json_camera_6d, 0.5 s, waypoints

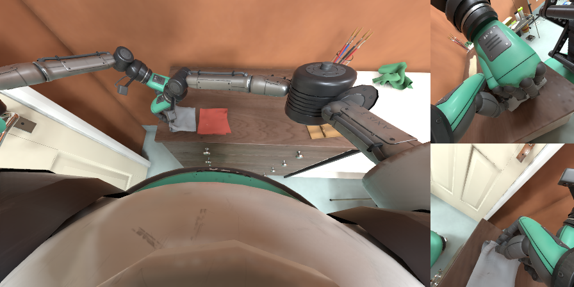R -192 -95 591, 5 38 92, -100 -5 7, 0, tips 15 35 126, 21 50 125, 4 50 127, -13 48 122, -28 49 109. L -185 -172 624, 6 39 92, -100 -5 8, 0, tips 14 -35 125, 21 -50 126, 3 -51 125, -13 -47 122, -28 -49 109. Base. Head 6 66. Camera 720, 0 -38 -92
{"right": {"position": [-0.192, -0.095, 0.591], "rotation": [-0.074, 0.923, -0.379, -0.996, -0.050, 0.075], "gripper": 0.000, "thumb": [0.015, 0.035, 0.126], "index": [0.021, 0.050, 0.125], "middle": [0.004, 0.050, 0.127], "ring": [-0.013, 0.048, 0.122], "little": [-0.028, 0.049, 0.109]}, "left": {"position": [-0.185, -0.172, 0.624], "rotation": [-0.076, 0.918, -0.390, -0.995, -0.048, 0.082], "gripper": 0.000, "thumb": [0.014, -0.035, 0.125], "index": [0.021, -0.050, 0.126], "middle": [0.003, -0.051, 0.125], "ring": [-0.013, -0.047, 0.122], "little": [-0.028, -0.049, 0.109]}, "base": [0.000, 0.000, 0.000], "head": [0.100, 1.149]}

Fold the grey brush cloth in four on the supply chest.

{"right": {"position": [-0.214, -0.089, 0.612], "rotation": [-0.076, 0.924, -0.376, -0.996, -0.051, 0.074], "gripper": 0.000, "thumb": [0.016, 0.051, 0.121], "index": [0.020, 0.042, 0.123], "middle": [0.005, 0.044, 0.124], "ring": [-0.013, 0.048, 0.122], "little": [-0.028, 0.050, 0.109]}, "left": {"position": [-0.207, -0.166, 0.644], "rotation": [-0.077, 0.918, -0.390, -0.995, -0.050, 0.081], "gripper": 0.000, "thumb": [0.016, -0.048, 0.121], "index": [0.021, -0.045, 0.123], "middle": [0.004, -0.048, 0.124], "ring": [-0.013, -0.047, 0.122], "little": [-0.028, -0.048, 0.109]}, "base": [0.000, 0.000, 0.000], "head": [0.100, 1.149]}
